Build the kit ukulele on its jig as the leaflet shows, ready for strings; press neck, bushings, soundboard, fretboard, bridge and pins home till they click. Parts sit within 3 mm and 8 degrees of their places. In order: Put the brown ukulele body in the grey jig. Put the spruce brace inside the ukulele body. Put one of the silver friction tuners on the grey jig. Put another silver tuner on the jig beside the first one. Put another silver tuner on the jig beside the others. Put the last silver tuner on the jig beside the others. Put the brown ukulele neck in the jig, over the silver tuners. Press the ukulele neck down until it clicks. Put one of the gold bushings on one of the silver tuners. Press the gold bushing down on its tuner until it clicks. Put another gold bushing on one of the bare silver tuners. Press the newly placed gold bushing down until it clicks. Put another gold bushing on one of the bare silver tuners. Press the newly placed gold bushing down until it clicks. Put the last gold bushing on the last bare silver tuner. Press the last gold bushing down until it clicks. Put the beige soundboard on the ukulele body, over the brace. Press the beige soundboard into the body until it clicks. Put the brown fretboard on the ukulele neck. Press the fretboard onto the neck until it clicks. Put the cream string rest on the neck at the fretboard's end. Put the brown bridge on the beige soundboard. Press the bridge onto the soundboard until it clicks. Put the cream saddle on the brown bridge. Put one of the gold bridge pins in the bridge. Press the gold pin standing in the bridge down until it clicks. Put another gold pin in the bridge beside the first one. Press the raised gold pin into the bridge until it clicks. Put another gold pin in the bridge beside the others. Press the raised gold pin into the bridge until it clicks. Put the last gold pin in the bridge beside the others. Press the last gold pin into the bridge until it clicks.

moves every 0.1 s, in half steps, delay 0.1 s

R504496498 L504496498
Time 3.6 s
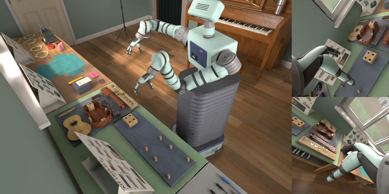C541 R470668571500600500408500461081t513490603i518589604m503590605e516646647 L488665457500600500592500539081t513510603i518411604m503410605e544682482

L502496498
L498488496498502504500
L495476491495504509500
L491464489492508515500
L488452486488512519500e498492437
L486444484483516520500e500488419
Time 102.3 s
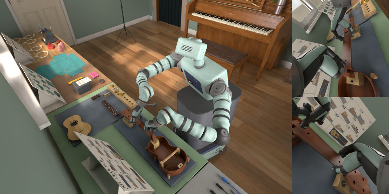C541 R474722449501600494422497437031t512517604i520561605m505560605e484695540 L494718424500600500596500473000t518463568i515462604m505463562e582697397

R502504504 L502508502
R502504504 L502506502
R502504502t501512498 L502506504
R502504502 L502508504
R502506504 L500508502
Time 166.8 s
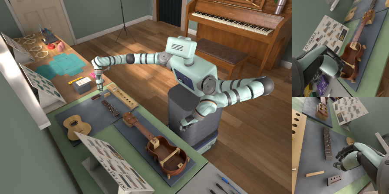C541 R399720533500600500496500400011t513528604i520551605m505551605e453694599 L539699410500600500597500524000t518463568i515459605m505463562e632646433

B535445554
B536444555
B535445554
B533448552
B530452547
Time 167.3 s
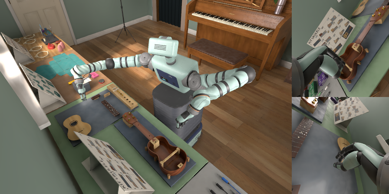C541 R372720507500600500517500401011t513528604i520551605m505551605e412694583 L535699416500600500590500544000t518463568i515459605m505463562e622646458

B527456542
B523463536
B518470529
B513478521
B508487512
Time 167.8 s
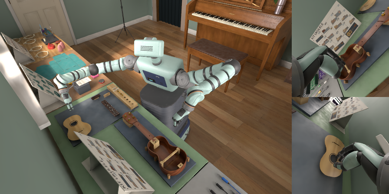C541 R356721485500600500532500405011t513528604i520551605m505551605e384694566 L531699419501600500582499557000t518463568i515459605m505463562e611646474

hold
hold
R507508505t500498500i500501500m500501500
R503528506t500493500i500507500m500507500
R499544506t500487500i500512500m500512500
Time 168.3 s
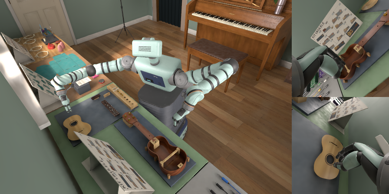C541 R355721482500600500534500406012t513527604i520551605m505552605e380695564 L531698419500600500581500559000t518463568i515459605m505463562e609646477

R499550506t500484500i500516500m500516500
R503542504t500482500i500518500m500518500
R504528502t500481500i500518500m500518500
R504512502
hold
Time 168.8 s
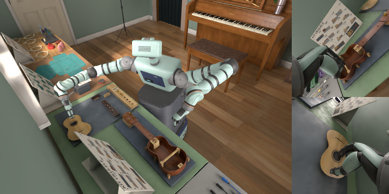C541 R355733482500600500534500406056t512506605i520574605m505574605e381701566 L531699419500600500581500559000t518463568i515459605m505463562e609646476

hold
hold
hold
hold
R494512503
R486526502
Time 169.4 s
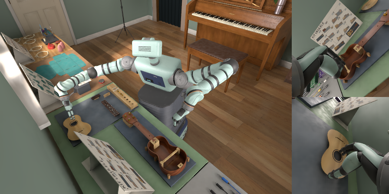C541 R355734483500600500534500406070t512497605i520580605m505580605e381701566 L531699419500600500581500559000t518463568i515459605m505463562e609646476

R490528501
R496526502
R500522502
R502516502
R502508502
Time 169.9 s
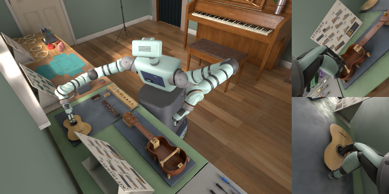C541 R353742483500600500534500406070t513497605i520580605m505580605e382705564 L531699419500600500581500559000t518463568i515459605m505463562e609646476

hold
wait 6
Rt500505500i500494500m500494500
R502496500t500511500m500489500
Ri500494500m500495500
Rt500498500i500494500m501500500
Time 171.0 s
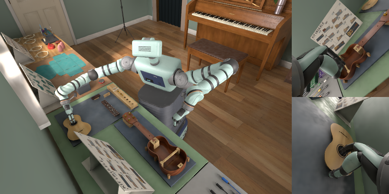C541 R353743482500600500534500406062t513502605i520576605m505576605e382705564 L531699419500600500581500559000t518463568i515459605m505463562e609646476

Rt500502500i500498500m500497500
Rt500509500i500496500m500493499
Rt501518499i499494500m500491499
Rt501518499i499493500m500491499
Rt501518499i499491500m500489499
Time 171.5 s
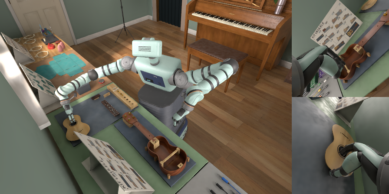C541 R353743482500600500534500406057t513504605i520571605m505575605e382705564 L531699419500600500581500559000t518463568i515459605m505463562e609646476

Rm500488499
hold
Rt500518499
hold
R502488502
R504474502
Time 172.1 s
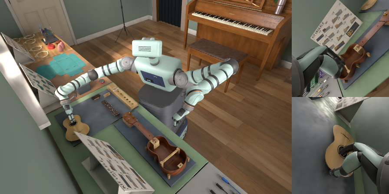C541 R353743482500600500534500406055t513504605i519571605m506574605e382705564 L531699419500600500581500559000t518463568i515459605m505463562e609646476

R512456503
R527440507
R543432511
R557428515
R571436517
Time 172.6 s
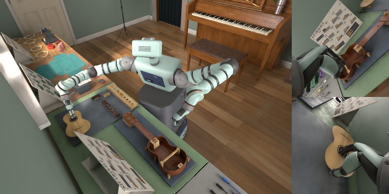C541 R358731484499600500534500406055t513504605i519571605m506574605e381700569 L531699419500600500581500559000t518463568i515459605m505463562e609646476

R586452519
R594470522
R598484522
R598494522
R598496522
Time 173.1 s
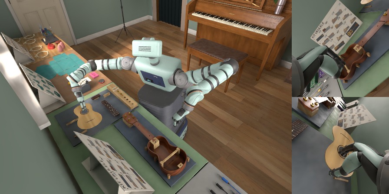C541 R381720489499600500533501406055t513504605i519571605m506574605e380692580 L531699419500600500581499559000t518463568i515459605m505463562e609646476

R598496522
R594498522
R580498518
R559498513
R537496509498498498500
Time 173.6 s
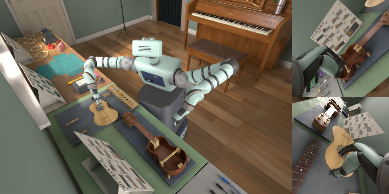C541 R406720494499600500533501406055t513504605i519570605m506574605e381688586 L531699419500600500581500559000t518463568i515459605m505463562e609646476

hold
R504498502t499518499i501492500m499490499
hold
hold
B500502504
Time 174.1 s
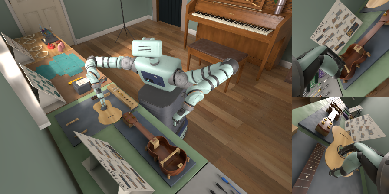C541 R411720495500600500534500406055t512504605i520570606m505574605e381688586 L531699419500600500581500559000t518463568i515459605m505463562e609646476

B497511514
B493525528
B489537541
Rt501518499 B486546552
B484553560
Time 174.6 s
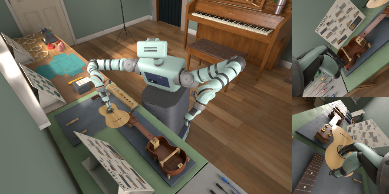C541 R426720483500600499542499409055t512504605i521570606m505574605e390688571 L552698418501600500576499565000t518463568i515459605m505463562e626646481

B482557564
B482558565
B483555563
B484550557
R496498503 B487542547
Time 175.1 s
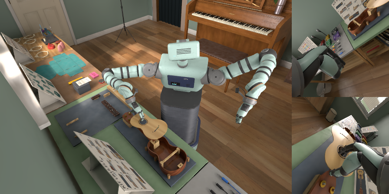C541 R481720455500600500562500422055t512504605i521570606m505574605e424688532 L619699421500600500558500581000t518463568i515459605m505463562e674646500

B491531535
Rt502519499i499492499 B495519522
hold
hold
hold
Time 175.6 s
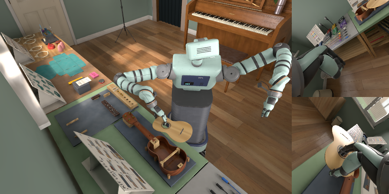C541 R509720447499600500571500429055t513504605i520570606m505574605e443688517 L650699429500600500549500587000t518463568i515459605m505463562e696646513

hold
hold
R500496482500508500500
R493496457500516498500
R488496434500524498500
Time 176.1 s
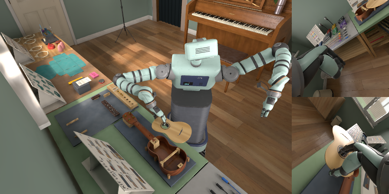C541 R508720445500600500569500427055t513504605i520570605m505574605e443688516 L649699429500600500549500587000t518463568i515459605m505463562e695646513

R486498418500530498500
R488504414498532498500
R490512420498532498500
R491518440498524498500
R495520461498516500500
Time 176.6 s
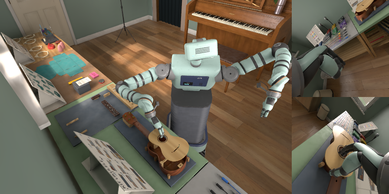C541 R504722424502600501547500412055t513504605i520570605m505574605e449694501 L649699429500600500549499587000t518463568i515459605m505463562e695646513

R496512481
hold
hold
hold
Rt499519499
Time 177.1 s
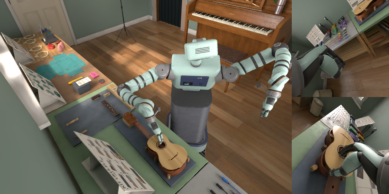C541 R504725418502600500541499409055t513504605i520570605m505574605e451696498 L649699429500600500549500587000t518463568i515459605m505463562e695646514

R500498502
R502498502
hold
hold
hold
R500500504
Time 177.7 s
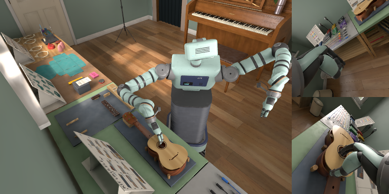C541 R504725418502600500541499409055t512504605i520570605m505574605e451696498 L649699429500600500549500587000t518463568i515459605m505463562e695646513

R500504504
R498506502
R498508502
R500508504498502498500
R500506504
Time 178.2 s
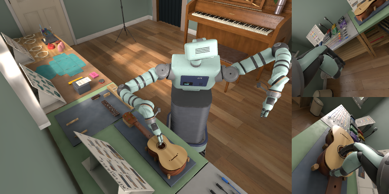C541 R504727419503600500541499409055t512504605i520570605m505574605e450697499 L649699429500600500549500587000t518463568i515459605m505463562e695646513

R500506502500500500500t501519499
R500506502
R500506502
hold
hold
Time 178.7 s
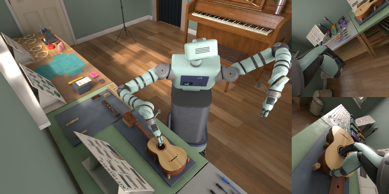C541 R504730419503600500540499409055t513504605i520570605m505574605e450699499 L649699429500600500549500587000t518463568i515459605m505463562e695646513

R500488502
R500478502
R500474502
R502476502
R502484502
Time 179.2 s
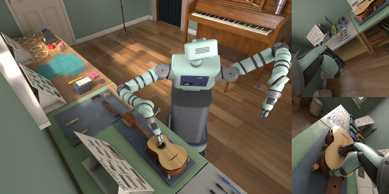C541 R504726419503600500540499409055t513504605i520570605m505574605e450697499 L649699429500600500549500587000t518463568i515459605m505463562e695646513

R500492502
hold
hold
R500498502
R500502502
R500506502
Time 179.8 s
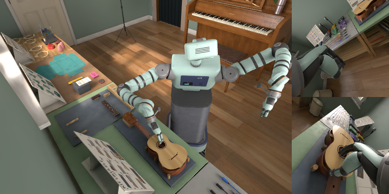C541 R504725419503600500540499409055t513504605i520570605m505574605e450696499 L649699429500600500549500587000t518463568i515459605m505463562e695646513

R498508502
R498508502500498500500
R500506502
R500506502
R500508502
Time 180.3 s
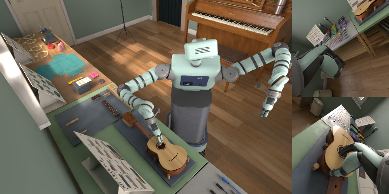C541 R503728419503600500541499409055t513504605i520570605m505574605e450698499 L649699429500600500549500587000t518463568i515459605m505463562e695646513

R500508502
R500504502
hold
hold
Rt500518499i500493500
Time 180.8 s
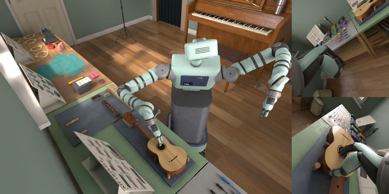C541 R503730419503600500541499409056t514504605i520571606m505574606e450699499 L649699429500600500549500587000t518463568i515459605m505463562e695646513

Rt500509500i500497500m500495500
Rt500499500i500501500m500500501
Rm500501500
Rt500498500i500502500m500501500
Rt499498500i500502500m500502499
Rt499497500i500503500m500503500
Rt499496500i500507500m500504500
Rt499496500
Rt499498500
hold
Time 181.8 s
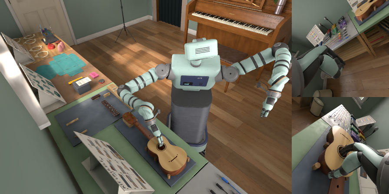C541 R503730419503600500541499409070t513497605i520579606m505580606e450699499 L649699429500600500549500587000t518463568i515459605m505463562e695646513

R500488502t500501500
R500476502
R504474497500504500500
R510480487500510500500t500501500
R518486470500518502500
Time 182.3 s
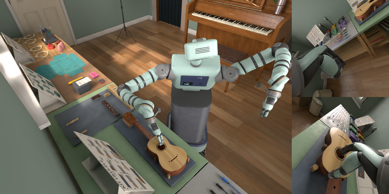C541 R504726418503600500539499408069t513498605i520579606m505580606e451697498 L649699429500600500549500587000t518463568i515459605m505463562e695646513

R528494453500528502500 L500498502
R535496442500534502500
R538496438500536504500
R535498444498534504500
R530502453498530502500
